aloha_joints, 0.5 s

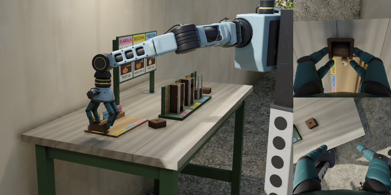R joints 82 104 -65 135 -84 88 -58, 353 -368 240, 25 0 -97, 1 -100 0, 69, tips 19 -43 131, 19 43 131, -19 92 115, -19 -92 115. L joints 81 100 -101 68 -86 71 -12, 276 710 61, -2 8 -100, 94 34 0, 52, tips 19 31 131, 19 -37 131, -19 -28 131, -19 28 131. Torso joints 705. Base. Camera -868 1554 498, 71 -66 -24, -68 -73 0
[1.415, 1.737, -1.763, 1.189, -1.496, 1.239, -0.202, 0.47, 0.019, 0.031, 0.131, 0.019, -0.037, 0.131, -0.019, -0.028, 0.131, -0.019, 0.028, 0.131, 1.425, 1.811, -1.131, 2.359, -1.469, 1.538, -1.010, 0.62, 0.019, -0.043, 0.131, 0.019, 0.043, 0.131, -0.019, 0.092, 0.115, -0.019, -0.092, 0.115, 0.705, 0.000, 0.000, 0.000]

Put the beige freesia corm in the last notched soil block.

[1.406, 1.727, -1.783, 1.171, -1.469, 1.213, -0.212, 0.34, 0.019, 0.027, 0.130, 0.019, -0.029, 0.130, -0.019, -0.028, 0.131, -0.019, 0.028, 0.131, 1.425, 1.811, -1.131, 2.359, -1.470, 1.539, -1.010, 0.62, 0.019, -0.043, 0.131, 0.019, 0.044, 0.131, -0.019, 0.092, 0.115, -0.019, -0.092, 0.115, 0.705, 0.000, 0.000, 0.000]
